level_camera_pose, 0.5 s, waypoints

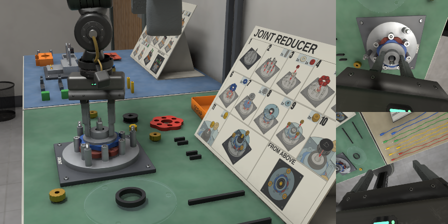R -12 28 308, 0 100 0, 16 0 -99, 110. L -143 328 795, 0 100 0, -100 0 -7, 38. Base. Camera 398, 0 34 94, 100 -1 0
R497507327500600500516500401110 L464582449500600500400500493038 B500500500

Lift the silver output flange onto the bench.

L464568449500600500400500493000
